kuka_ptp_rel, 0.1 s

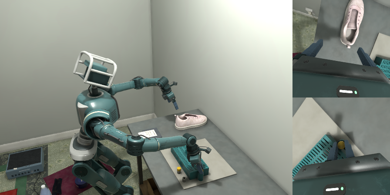R joints 100 55 -111 75 -95 64 42, 595 -428 78, 33 -13 -94, -33 -94 2, 22. L joints 84 31 -67 93 -116 103 70, 555 154 184, 36 9 -93, 26 -97 1, 110. Torso joints 304. Base. Camera 205 -1525 1133, 8 88 -46, 99 -11 -4

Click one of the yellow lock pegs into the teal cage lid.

R: PTP_REL {A1 0.28, A2 0.15, A3 0.08, A4 0.26, A5 -0.03, A6 0.30, A7 0.06}
R: GRIP(38.1)
L: PTP_REL {A1 -0.01, A2 0.10, A3 0.04, A4 0.19, A5 0.02, A6 0.04, A7 0.08}
